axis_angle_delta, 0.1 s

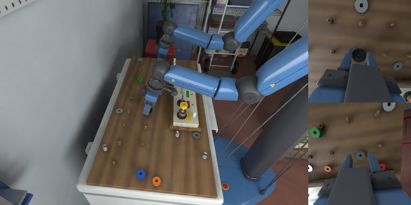R 593 -284 69, 24 0 -97, 1 -100 0, 48. L 615 95 55, 23 -3 -97, -12 -99 0, 43. Base. Camera 541 684 654, 5 -72 -69, -100 -10 2

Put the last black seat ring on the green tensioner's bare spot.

right position: 0.0 0.0 0.0
left position: -0.3 -0.2 2.5; gripper: 3.7
